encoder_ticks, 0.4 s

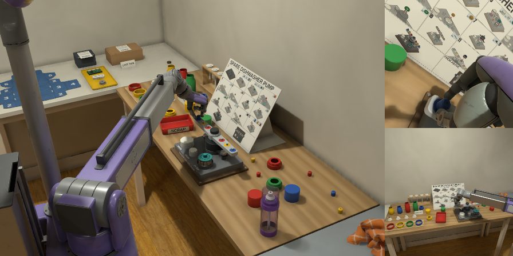R joints -60 91 263 -31 -70 59, 531 675 977, 0 0 -100, 99 12 0, 0, tips 15 34 122, 15 66 123, 7 33 70, -8 28 65, -17 31 57. Torso joints 662. Base. Camera 105 -895 1856, 21 84 -50, 96 -27 -5
1366,3087,263,1697,1256,2715,0,15,34,122,15,66,123,7,33,70,-8,28,65,-17,31,57,662,0,0,2048

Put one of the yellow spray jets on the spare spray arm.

1366,3087,263,1697,1256,2715,10,15,27,122,15,68,123,6,35,84,-9,31,77,-18,31,69,662,0,0,2048
